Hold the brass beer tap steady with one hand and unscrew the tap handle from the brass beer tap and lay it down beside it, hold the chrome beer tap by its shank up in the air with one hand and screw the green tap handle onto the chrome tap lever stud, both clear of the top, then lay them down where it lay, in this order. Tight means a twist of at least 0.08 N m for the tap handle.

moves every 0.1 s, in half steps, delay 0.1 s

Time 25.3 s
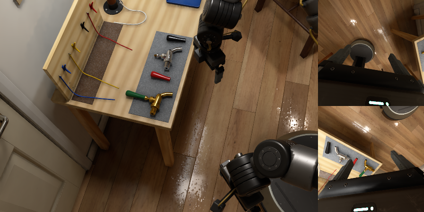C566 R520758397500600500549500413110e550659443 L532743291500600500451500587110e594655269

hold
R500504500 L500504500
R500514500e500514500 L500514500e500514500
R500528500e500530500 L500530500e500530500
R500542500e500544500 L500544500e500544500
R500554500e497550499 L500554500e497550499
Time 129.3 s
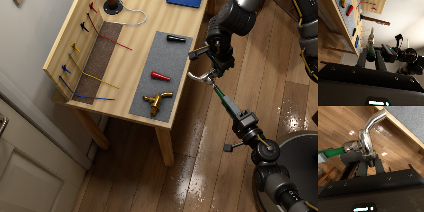C566 R529771399504600494450507587020e568682448 L532767372450501587501400502023e579728263

L498496501519500472500
L501498502534500445500
L501502497547498418500e500546470
Re504502503 L501500497556498402500e501564461
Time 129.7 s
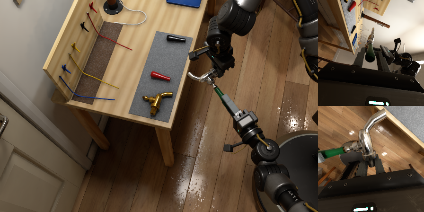C566 R529771399504600494450507587020e568681448 L532767373450501587483402491033e579731261

L502498499561498394500e504584457
L502498499561500394500
L501500497563500393500
L499498498563500393500e510566481
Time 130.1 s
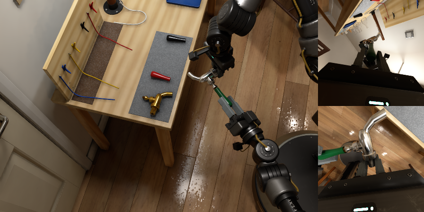C566 R529771399504600494450507587020e568682448 L532767373450501587428444459033e579745254

L500500500562498392500
L500498500562498392500
L502500499561498394500e513564495
L502498499561500394500
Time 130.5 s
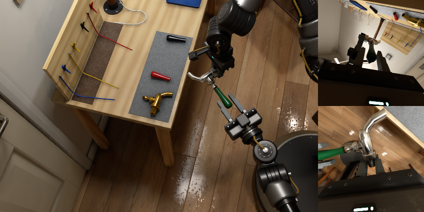C566 R529771399504600494450507587020e568682448 L532767373450501587416525451033e581758251

L502498499563500393500
L500500500562500392500
L500500500560498393500e517558511
L500500500562498392500e516548512
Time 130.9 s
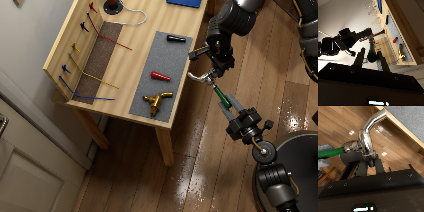C566 R529771399504600494450507587020e568682448 L532767373450501587459588476033e585771251

L502498499563498393500
L502498499561500394500e518548517
L502498499561500394500
L500500500562500392500
